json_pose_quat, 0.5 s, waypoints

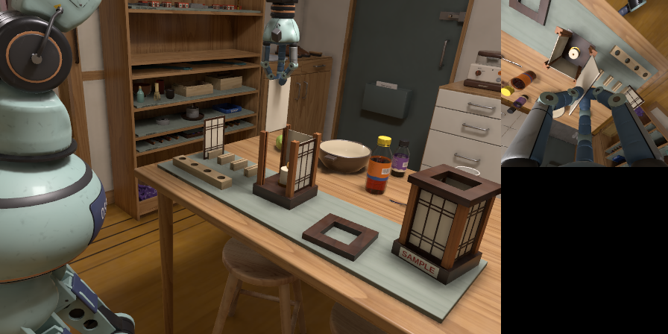R 506 224 326, 2 -1 -100, -55 83 -2, 0, tips 0 -10 147, 6 5 146, -6 4 146. Base. Camera 156 -765 510, 26 89 -38, 96 -26 6
{"arm": {"position": [0.506, 0.224, 0.326], "rotation": [0.010, -0.289, 0.957, -0.007], "gripper": 0.000, "thumb": [0.000, -0.010, 0.147], "index": [0.006, 0.005, 0.146], "middle": [-0.006, 0.004, 0.146]}, "base": [0.000, 0.000, 0.000]}

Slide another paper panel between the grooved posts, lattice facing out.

{"arm": {"position": [0.507, 0.224, 0.317], "thumb": [0.000, 0.002, 0.141], "index": [-0.006, -0.003, 0.138], "middle": [0.004, -0.006, 0.139]}}
